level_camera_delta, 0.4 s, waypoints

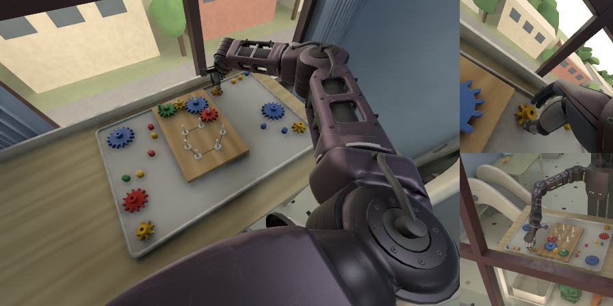R -53 449 582, 0 100 0, -35 0 94, 30, tips 12 18 105, 20 60 106, 6 61 105, -8 34 55, -18 33 50. Base. Camera 490, 0 86 52, 100 0 0

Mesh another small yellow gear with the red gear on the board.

R501506500500500500473t500508500i500489500m500492500r500500500l500500500 B500500500
